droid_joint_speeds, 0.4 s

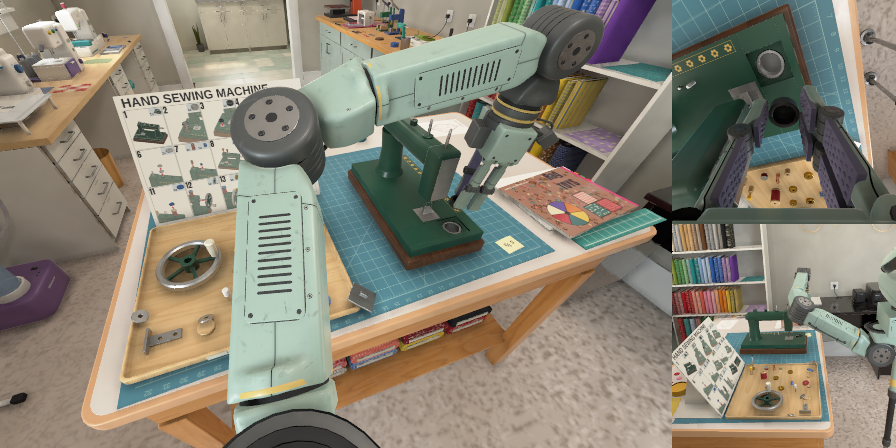R joints 4 116 79 87 69 107 15, 565 -383 164, 8 10 -99, -94 33 -4, 30. Torso joints 615. Base. Head -17 43. Camera 235 -25 480, 70 -22 -68, -30 -96 0

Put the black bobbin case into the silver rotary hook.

[0.14, -0.19, 0.17, -0.15, 0.09, -0.12, 0.07, 0.76, 0.000, 0.000, 0.000, 0.000, 0.00, 0.00]
